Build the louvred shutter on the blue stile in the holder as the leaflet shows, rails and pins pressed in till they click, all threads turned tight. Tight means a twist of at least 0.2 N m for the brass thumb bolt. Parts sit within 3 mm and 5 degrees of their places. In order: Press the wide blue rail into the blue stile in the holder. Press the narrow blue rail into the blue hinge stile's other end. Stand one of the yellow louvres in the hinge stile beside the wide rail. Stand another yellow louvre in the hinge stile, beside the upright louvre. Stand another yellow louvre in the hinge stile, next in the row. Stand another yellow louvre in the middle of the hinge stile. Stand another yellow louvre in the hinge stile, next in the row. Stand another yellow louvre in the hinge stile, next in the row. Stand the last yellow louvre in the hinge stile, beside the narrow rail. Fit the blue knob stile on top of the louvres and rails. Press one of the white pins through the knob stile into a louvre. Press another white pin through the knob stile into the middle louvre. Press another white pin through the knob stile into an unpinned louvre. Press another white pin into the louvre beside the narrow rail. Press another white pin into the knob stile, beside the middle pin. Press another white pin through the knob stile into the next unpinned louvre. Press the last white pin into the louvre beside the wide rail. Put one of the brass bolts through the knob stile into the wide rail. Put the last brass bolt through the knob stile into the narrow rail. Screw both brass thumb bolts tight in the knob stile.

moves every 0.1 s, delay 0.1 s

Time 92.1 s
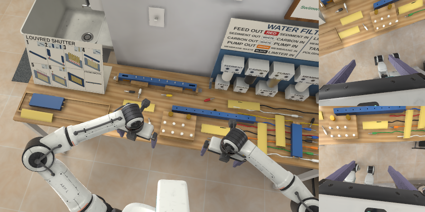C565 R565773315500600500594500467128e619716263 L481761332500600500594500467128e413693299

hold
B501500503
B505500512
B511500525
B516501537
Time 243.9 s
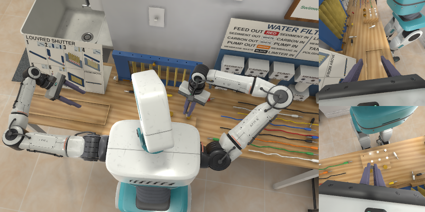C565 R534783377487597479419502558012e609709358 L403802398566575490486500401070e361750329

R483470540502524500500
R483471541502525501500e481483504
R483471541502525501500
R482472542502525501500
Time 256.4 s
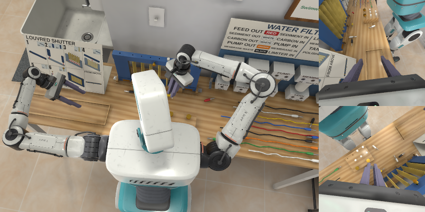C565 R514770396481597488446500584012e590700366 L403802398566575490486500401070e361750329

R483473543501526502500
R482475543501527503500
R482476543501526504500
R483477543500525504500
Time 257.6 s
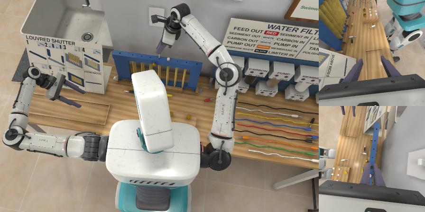C565 R501752439469595505515499599012e565702376 L403802398566575490486500401070e361750329

hold
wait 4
R500501500
R500503500
R500504500
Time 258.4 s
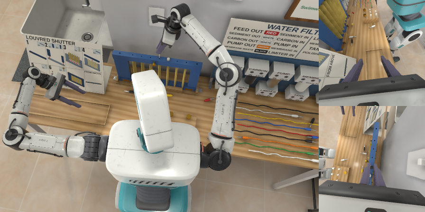C565 R501753439469595506515499599012e566702376 L403802398566575490486500401070e361750329

R500504500
R500504500
R500504500
R500504500
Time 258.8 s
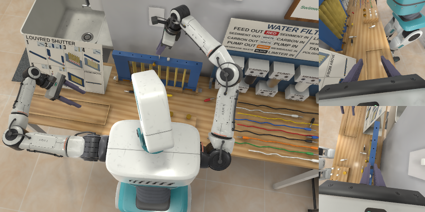C565 R501755439469595506515499599012e566702376 L403802398566575490486500401070e361750329

R500503500
R500502500
hold
hold
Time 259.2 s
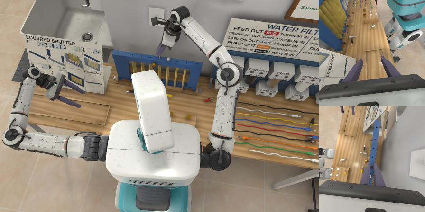C565 R501756439469595506515499599012e567703376 L403802398566575490486500401070e361750329

hold
R500505500
R500510500
R500515500
R500516500
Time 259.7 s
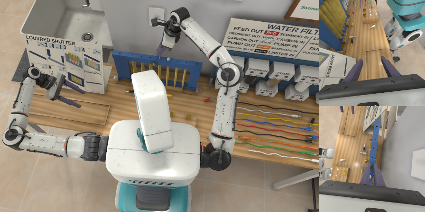C565 R501759439469595506515499599012e568704376 L403802398566575490486500401070e361750329

R500516500
R500514500e501500500
R500512500
R500509500
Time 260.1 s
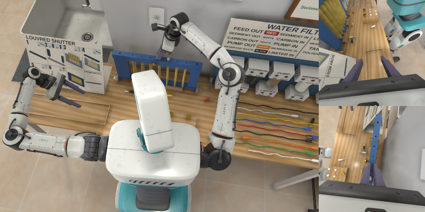C565 R501765439469595506515499599012e569704377 L403802398566575490486500401070e361750329

R500508500
R500510500
R500512500499500499500
R500514500
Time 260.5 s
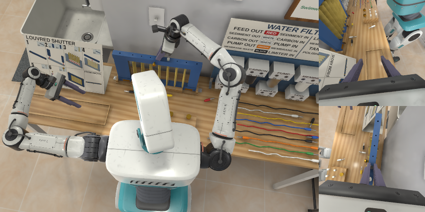C565 R501766439468595506516499599012e569704377 L403802397566575490486500401070e361750329

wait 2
R500507500499500499522
R500501500
R500500500
hold
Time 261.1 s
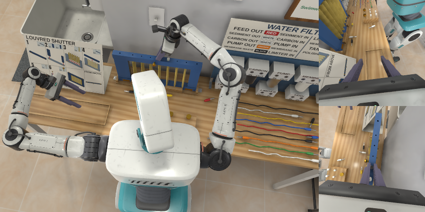C565 R501766439469595506516499599031e569704377 L403802398566575490486500401070e361751329

hold
hold
hold
hold
R503490499500499500500
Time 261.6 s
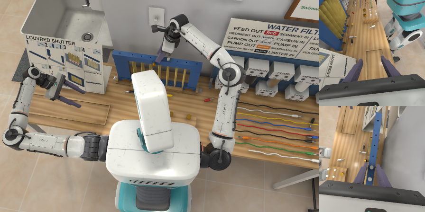C565 R501766439469595506516499599034e569704377 L403802398566575490486500401070e361750329

R506482496500498499500
R506484488502493498500
R505493480503488497500
R504502472504481495500
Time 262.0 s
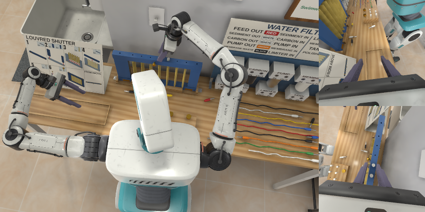C565 R503761434471596505506496600034e572701374 L403802398566575490486500401070e361750329

R504507464505476493500
R504514458506472493500
R504520455506470493500
R504526455505470492500
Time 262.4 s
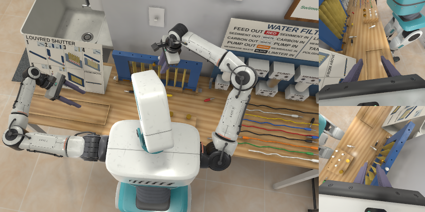C565 R505766417479598504465488593034e580698369 L403802398566575490486500401070e361751329

R503530456503470492500
R503534458502471493500
R503536460502472494500
R504538462501474495500
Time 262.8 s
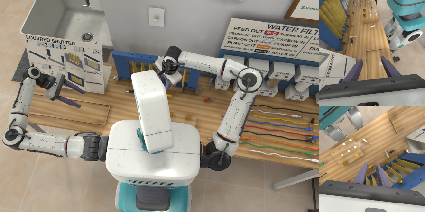C565 R507783397489599503424490564034e583699369 L403802398566575490486500401070e361751329

R503539464501476495500
R503541466501477495500
R503541467500477495500e488506510
R503539470499479495500
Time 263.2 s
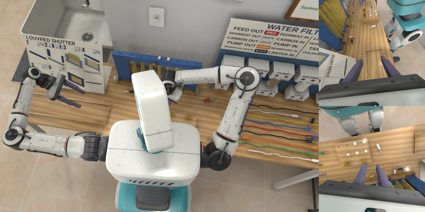C565 R509798384495600501408495538034e580702372 L403802398566575490486500401070e361750329

R502536474499483496500
R501529480500487498500
R501521486500490499500
R501511492
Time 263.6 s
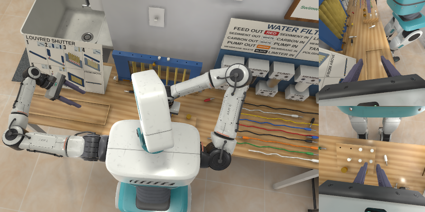C565 R510811375499600501401499517034e574705376 L403802398566575490486500401070e361750329

R501503498500498499500
hold
hold
R500500500
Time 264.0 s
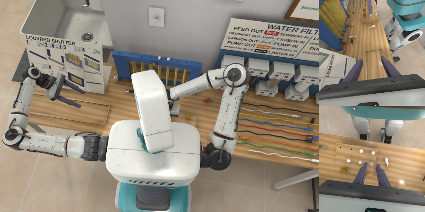C565 R510812374500600501401500515034e574705377 L403802398566575490486500401070e361750329

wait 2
R501507500
R501514500
R501515499
R500511500
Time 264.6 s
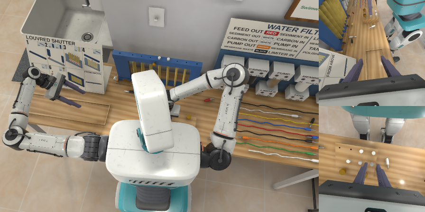C565 R510816374500600500401500515034e572707378 L403802398566575490486500401070e361750329

R500506500
R500502500
hold
hold
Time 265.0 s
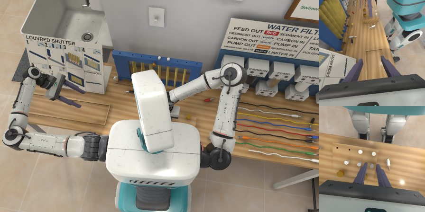C565 R510818374500600501401500515034e572708379 L403802398566575490486500401070e361750329

R500500500500500500466
hold
hold
hold
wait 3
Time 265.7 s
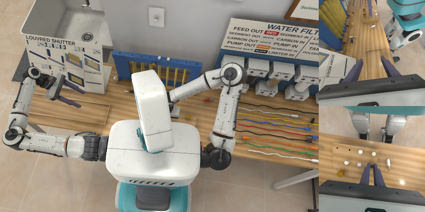C565 R510818374500600501401500515012e572708379 L403802398566575490486500401070e361750329

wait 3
R500485500
R500470501500501500500
R501460505500505500500
R503457511499509500500
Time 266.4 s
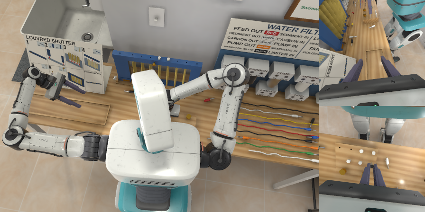C565 R510810374500600501401500517012e576703375 L403802398566575490486500401070e361750329

R506457520499517500500
R508458528500524500500
R508458532500527500500
R509459534500528499500
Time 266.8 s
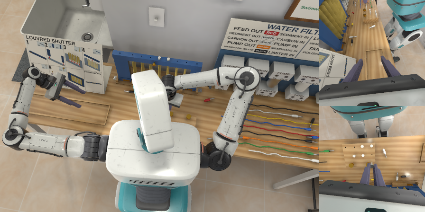C565 R513791384499600501410499544012e583698368 L403802398566575490486500401070e361750329

R509461535500530499500e498486488
R509462536500531500500
R509462537501531500500
R511464538501532499500
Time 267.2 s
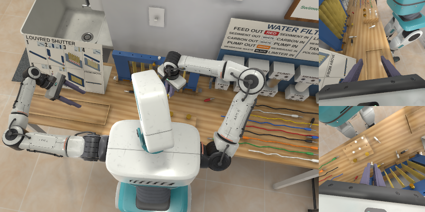C565 R516773399499600500439500579012e582693364 L403802398566575490486500401070e361750329

R511466538500533499500
R510468538500533500500
R510471539501532500500
R510474538501530499500
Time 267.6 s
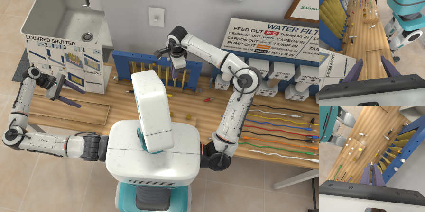C565 R521758416500600500484500599012e574691365 L403802398566575490486500401070e361750329

R509483536501523499500
R507492534501515500500
R506500529501508500500
R504504522
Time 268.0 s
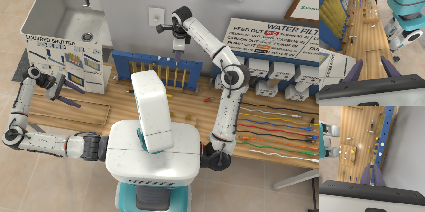C565 R524752431500600500515500599012e566696371 L403802398566575490486500401070e361750329

R502504512
hold
hold
hold
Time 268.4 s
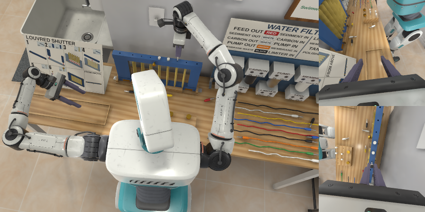C565 R525753435500600500516500599012e564697372 L403802398566575490486500401070e361750329

hold
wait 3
R499501501
R499503501
R499504500
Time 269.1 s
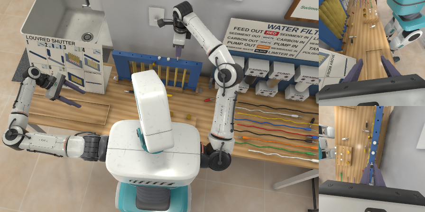C565 R524754436500600501515499599012e564697373 L403802398566575490486500401070e361750329

R500504500
R501504500
R500504500
R500504500
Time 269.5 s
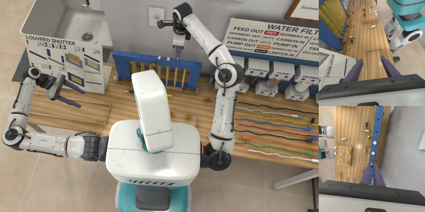C565 R524756436500600501515499599012e565698373 L403802398566575490486500401070e361750329

R500503500
R500502500
hold
hold
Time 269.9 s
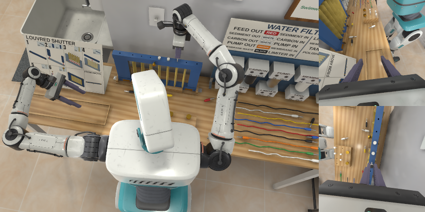C565 R524757436500600501515499599012e565698373 L403802398566575490486500401070e361750329

hold
R500505500
R500511500
R500515500
R500516500
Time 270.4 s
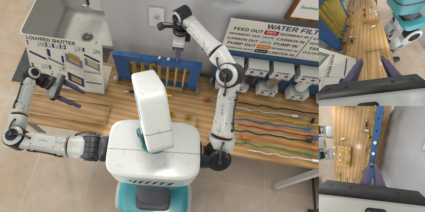C565 R524761436500600501515499599012e566699373 L403802398566575490486500401070e361750329

R500515500
R500514500
R500512500
R500510500
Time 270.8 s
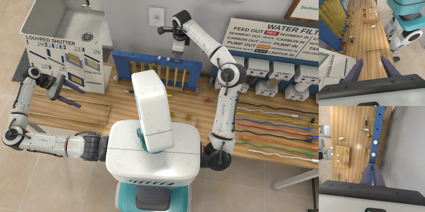C565 R524766436500600501516499599012e568700374 L403802398566575490486500401070e361750329

R499508500
R499510500
R499512500
R499513500
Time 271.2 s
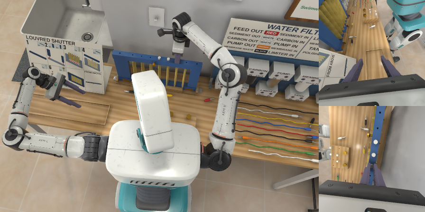C565 R525767435500600501516499599012e568700374 L403802398566575490486500401070e361750329

hold
hold
R499506501499500500522
R499501500
R499499500
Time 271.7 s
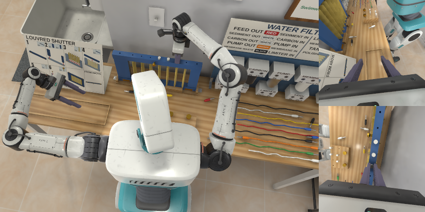C565 R525767436500600501516499599012e568700374 L403802398566575490486500401070e361750329

Re497497498
hold
hold
hold
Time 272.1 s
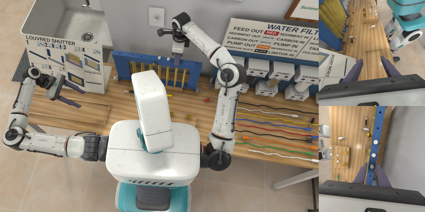C565 R524767435500600501516499599034e567700374 L403802398566575490486500401070e361751329

hold
R500490499500499500500
R500482497500498500500
R499484490500493500500
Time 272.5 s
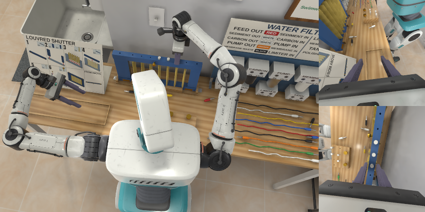C565 R524762434500600501513499599034e567698373 L403802398566575490486500401070e361750329

R499492482500487500500
R499500473500481500500
R498506466500476500500
R498513460499472500500
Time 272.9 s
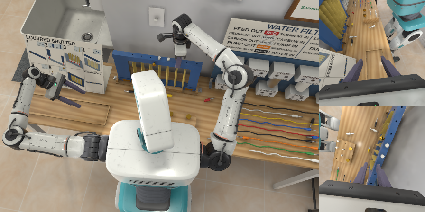C565 R524763422500600501482499598034e575694368 L403802398566575490486500401070e361751329

R498520457499469500500
R497526456499468500500
R497530456499469500500
R497533458499471500500
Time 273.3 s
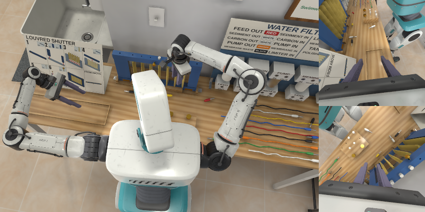C565 R523773405500600501443499582034e585695364 L403802398566575490486500401070e361751329

R498535461499472500500
R498537463499474500500e509507502
R498539464499475500500
R498541466499476500500
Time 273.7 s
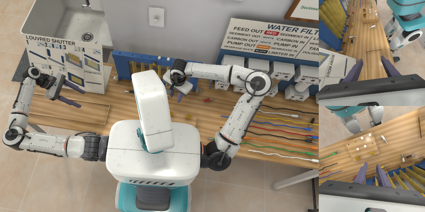C565 R522789389500600501415500553034e590698365 L403802398566575490486500401070e361750329

R498542468500478500500
R498539472500480500500
R499535475499482500500
R499529480499486500500
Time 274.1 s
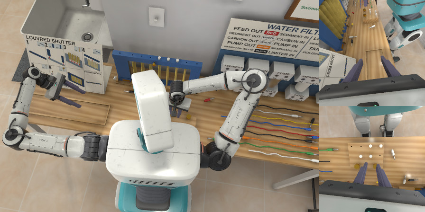C565 R522806376501600500403500524034e588704370 L403802398566575490486500401070e361750329

R499521486500491501500
R500511493500495501500
hold
R500500500
